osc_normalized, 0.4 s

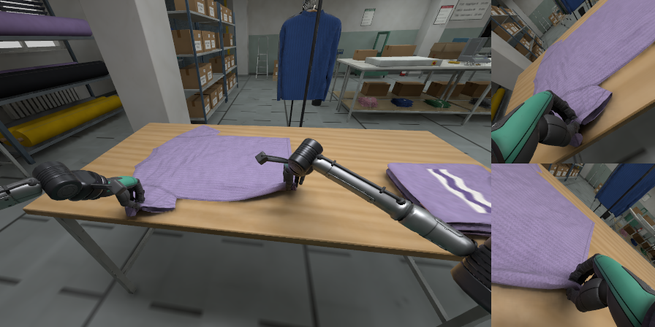R 646 -57 36, 2 0 -100, 100 -1 2, 1, tips 15 43 122, 21 58 125, 4 60 124, -13 56 122, -28 58 109. L 501 402 43, 2 0 -100, -100 1 -2, 0, tips 16 -47 121, 18 -59 125, 5 -56 125, -12 -52 122, -28 -54 109. Base. Head 8 24. Camera 178 13 453, 81 13 -57, 14 -99 -3

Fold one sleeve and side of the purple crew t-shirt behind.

[-0.018, 0.002, -0.001, 0.000, 0.000, 0.000, 1.00, 0.000, 0.000, 0.000, 0.000, 0.000, 0.000, 0.000, 0.000, 0.000, 0.000, 0.000, 0.000, 0.000, 0.000, 0.000, -0.017, -0.002, -0.004, 0.000, 0.000, 0.000, 1.00, 0.000, 0.000, 0.000, 0.000, 0.000, 0.000, 0.000, 0.000, 0.000, 0.000, 0.000, 0.000, 0.000, 0.000, 0.000, 0.000, 0.000, 0.000, 0.000, 0.000]
